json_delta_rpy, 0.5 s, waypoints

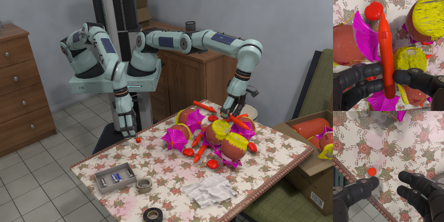R 676 223 803, 8 13 -99, 100 2 8, 34, tips 0 -29 176, 15 28 178, -15 27 178. L 650 634 854, 8 -28 -96, 84 -50 21, 14, tips 0 18 158, 15 -18 159, -15 -18 160. Camera 1801 545 1562, -86 -13 -50, -10 99 -8

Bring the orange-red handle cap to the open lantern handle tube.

{"right": {"position": {"x": -40.0, "y": 9.6, "z": -0.7}, "rotation": {"roll": -7.7, "pitch": 4.5, "yaw": 10.0}, "thumb": {"thumb_x": 0.0, "thumb_y": 0.6, "thumb_z": 0.0}, "index": {"index_x": 0.0, "index_y": -0.8, "index_z": -0.1}, "middle": {"middle_x": 0.0, "middle_y": -0.5, "middle_z": -0.1}}, "left": {"position": {"x": 0.1, "y": 0.0, "z": 0.0}, "grip": 0.00, "thumb": {"thumb_x": 0.0, "thumb_y": -10.0, "thumb_z": -5.4}, "index": {"index_x": 0.0, "index_y": 10.9, "index_z": -5.9}, "middle": {"middle_x": 0.0, "middle_y": 9.0, "middle_z": -5.0}}}
